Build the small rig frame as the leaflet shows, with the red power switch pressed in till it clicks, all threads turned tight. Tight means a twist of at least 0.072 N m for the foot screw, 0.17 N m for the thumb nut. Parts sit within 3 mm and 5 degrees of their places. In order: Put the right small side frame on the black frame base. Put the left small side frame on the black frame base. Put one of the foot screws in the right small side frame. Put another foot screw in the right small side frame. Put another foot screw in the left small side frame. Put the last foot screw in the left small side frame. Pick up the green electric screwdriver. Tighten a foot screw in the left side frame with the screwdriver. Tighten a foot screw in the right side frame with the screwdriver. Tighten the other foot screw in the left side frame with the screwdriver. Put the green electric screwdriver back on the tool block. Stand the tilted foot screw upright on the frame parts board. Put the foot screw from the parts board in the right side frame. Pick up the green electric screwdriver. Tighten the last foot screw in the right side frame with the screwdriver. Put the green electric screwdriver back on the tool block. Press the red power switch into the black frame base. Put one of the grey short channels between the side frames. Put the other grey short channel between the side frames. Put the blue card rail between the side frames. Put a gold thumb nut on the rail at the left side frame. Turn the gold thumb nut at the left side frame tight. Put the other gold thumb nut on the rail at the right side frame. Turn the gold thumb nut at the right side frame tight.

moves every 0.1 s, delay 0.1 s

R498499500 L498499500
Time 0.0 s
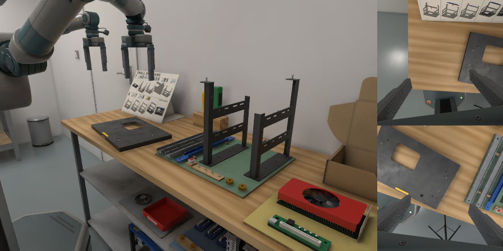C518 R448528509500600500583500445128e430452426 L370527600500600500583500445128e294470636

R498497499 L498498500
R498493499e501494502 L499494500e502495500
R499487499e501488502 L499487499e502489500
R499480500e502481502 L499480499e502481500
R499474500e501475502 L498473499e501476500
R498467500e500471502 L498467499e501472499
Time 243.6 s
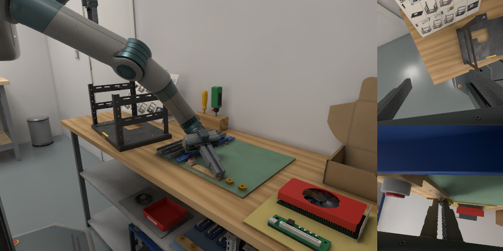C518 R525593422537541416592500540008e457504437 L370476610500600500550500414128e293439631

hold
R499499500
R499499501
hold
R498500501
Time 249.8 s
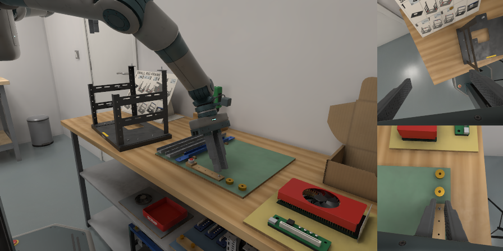C518 R526589422526592470423500436018e465473394 L370476610500600500550500414128e293439631

R499500500
hold
hold
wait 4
R499499500
hold
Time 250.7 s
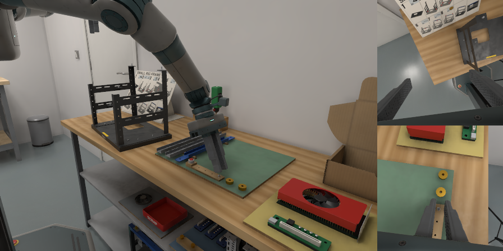C518 R526590422529591469428500431018e465473393 L370476610500600500550500414128e293439631

hold
R499504500
R499509500
R498513500
R499514500
R499510500
hold
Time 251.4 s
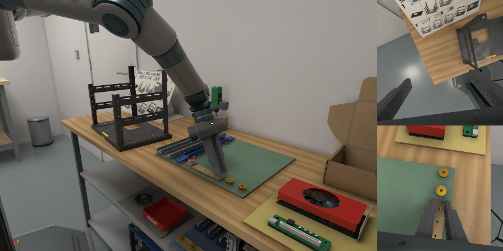C518 R526594423529591469428500431018e464476395 L370476610500600500550500414128e293439631

hold
hold
hold
R499500500500500499481
hold
hold
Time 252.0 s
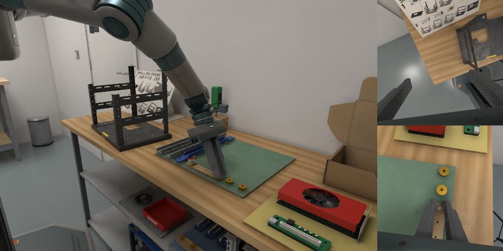C518 R526595422529591469428500431007e464476395 L370476610500600500550500414128e293439631

hold
hold
hold
R499492500
R498484501
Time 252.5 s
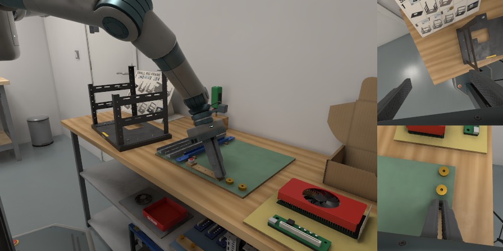C518 R526595422529590469428500431007e464477395 L370476610500600500550500414128e293439631

R494470510
R487460522
R480455536
R473455546500501501500
R469456552
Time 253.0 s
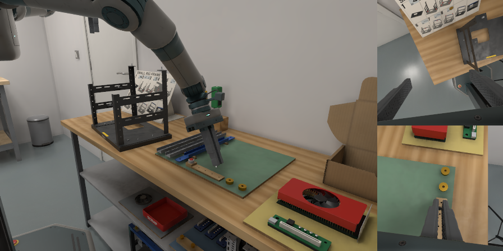C518 R523585428530590470428501431008e465470393 L370476610500600500550500414128e293439631

R468456554e508478524
R467455554500501500500e508476527
R466455553
R465455553
R464455552499501501500
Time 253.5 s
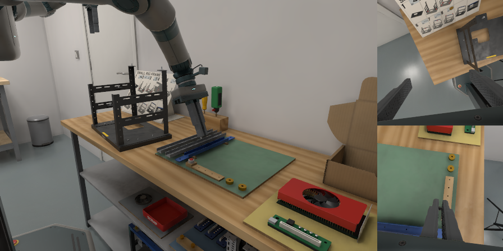C518 R511568449529591470427501432008e468461400 L370477610500600500550500414128e293439631

R464454552499502501500
R464454552
R465454551
R464454551500501500500
R464454550e500477543
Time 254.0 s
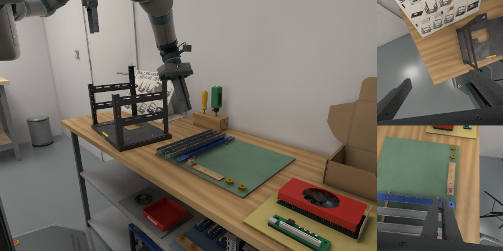C518 R496548471528591469426500433008e470451416 L370477610500600500550500414128e293439631

R464454550500501500500e498474546
R465454551e496474548
R464454551500502500500
R464454551
R464453551
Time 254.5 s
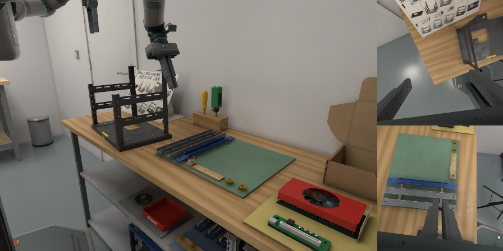C518 R484532490528591468425500434008e469443430 L370477610500600500550500414128e293439631

R465454550
R465454550500501500500
R464454550
R464454550500501500500e477470552
R464454550500501500500e471462553
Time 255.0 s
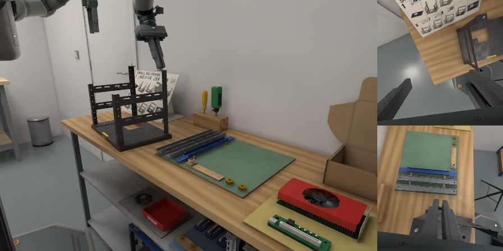C518 R470515510528591468424500435008e464434450 L370477610500600500550500414128e293439631

R464454551e469467553
R463456551501501500500e470478552
R463462551501501500500
R466483546
R471509538500501500500
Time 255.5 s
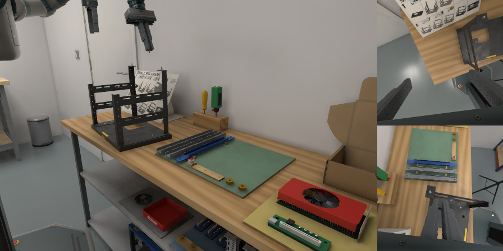C518 R455496533527591468423500436008e451423473 L369476610500600500550500414128e293439631

R482537522500501500500
R494556505
R503567490501501500500
R508572482
R509573479501501500500
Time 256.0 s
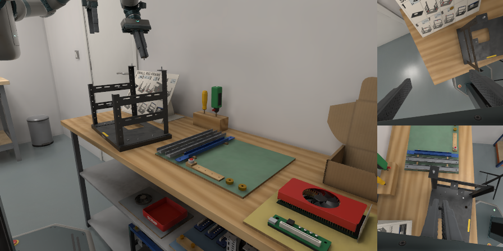C518 R450510540527590467422500437008e450431480 L369477610500600500550500414128e293439631

R510573479
R509573479501501500500
R509574479
R510574479500501500500
R510573479
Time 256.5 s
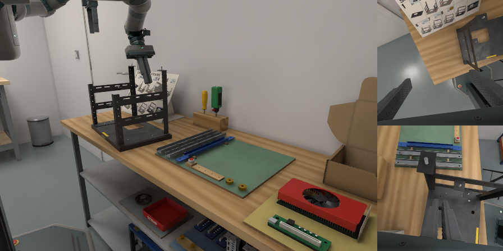C518 R454542532526591467421500438008e455452476 L369477610500600500550500414128e293439631

R510573479501501500500
R510573479501501500500
R510572479
R510569480
R509564482
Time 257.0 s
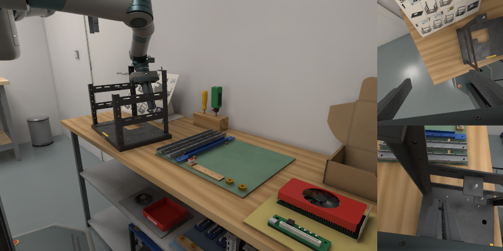C518 R459570524525591466420500440008e456470473 L370477610500600500550500414128e293439631

R508556485
R505539490
hold
hold
R500501498
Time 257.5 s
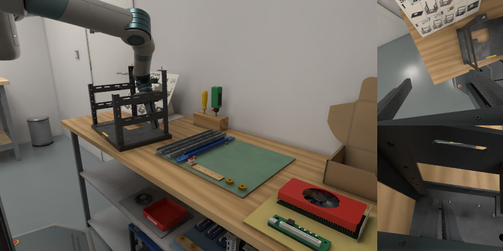C518 R461588520526591466420500439008e454480472 L370477610500600500550500414128e293439631

hold
hold
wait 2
R500499499500501500500
hold
hold
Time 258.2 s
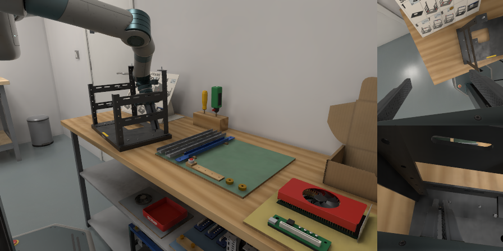C518 R462588520525591466420500440008e454480471 L370477610500600500550500414128e293439631

hold
R499501498
R499503497
R499504497
R500504498e497503505
R500503498
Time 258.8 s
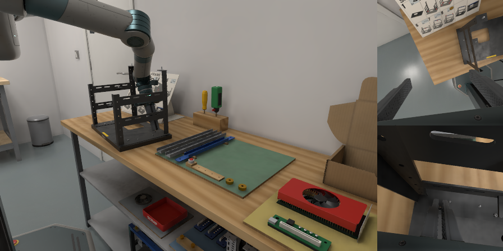C518 R461589519525591466420500440008e454481471 L370477610500600500550500414128e293439631

hold
hold
hold
R500500499
R499502499
R499503499
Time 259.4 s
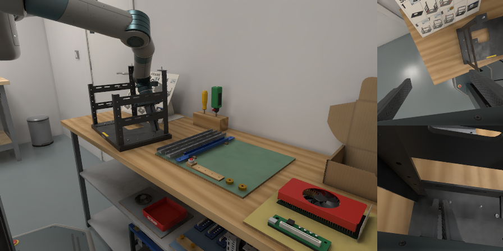C518 R462590519525591466420500440008e454481472 L370477610500600500550500414128e293439631

R499504499
R500505499
R500505498
R499504498
R499502498
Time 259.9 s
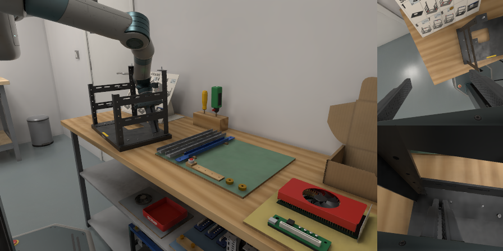C518 R462592519525591466420500440008e453482472 L369477610500600500550500414128e293439631

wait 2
R500501498
R500500497
R500500498
hold
R500500499
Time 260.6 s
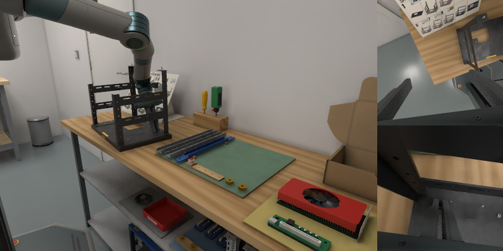C518 R462592519525591466420500440008e453482472 L370477610500600500550500414128e293439631

R499500500
R499500499
R498500499
R498500498
R498500497
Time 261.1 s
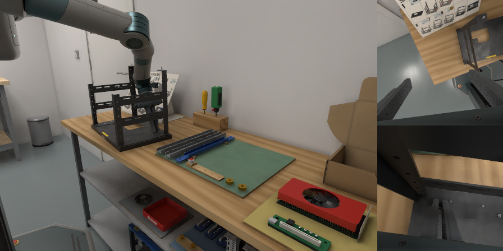C518 R461592520526591466420500440008e453482472 L370477610500600500550500413128e293439631

R499500496
R500500497
R500501498
R500502498
R500503499
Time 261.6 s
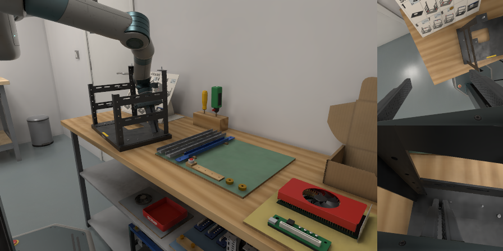C518 R461592519525591466420500440008e453482472 L369477610500600500550500414128e293439631

hold
hold
hold
R500500499
R500498499
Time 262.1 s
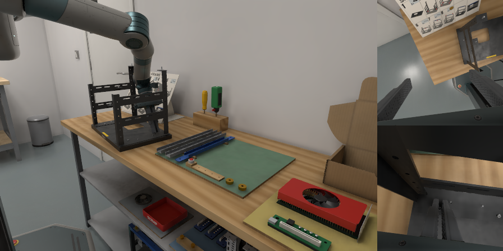C518 R461592519525591466420500440008e453482472 L369476610500600500550500414128e293439631

hold
hold
hold
R499500498
R499501498
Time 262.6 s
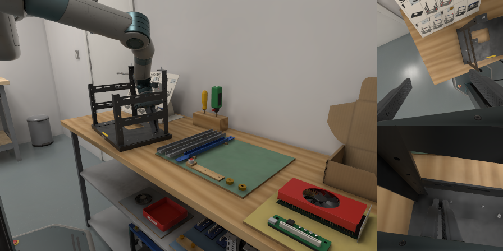C518 R462592519525591466420500440008e453482472 L370477610500600500550500414128e293439631

R500503499
R500502499
hold
hold
hold
R500501498
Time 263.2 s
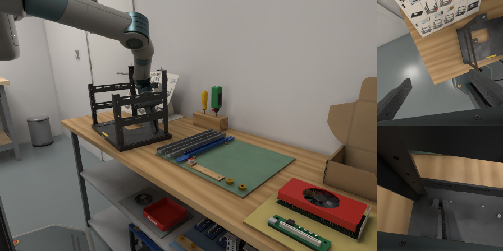C518 R462592519525591466420500440008e453482472 L369477610500600500550500414128e293439631

hold
R501500498
hold
hold
hold
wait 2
